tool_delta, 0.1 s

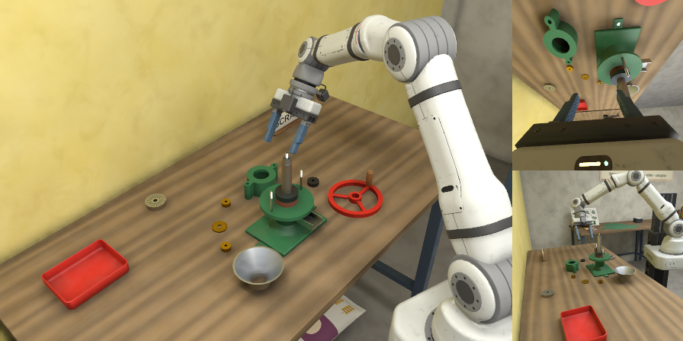R 38 691 1022, -39 82 -42, 73 0 -68, 70. Base. Camera 1709, -2 60 80, 100 3 0

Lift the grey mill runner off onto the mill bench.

R472545492498499500479 B500500500
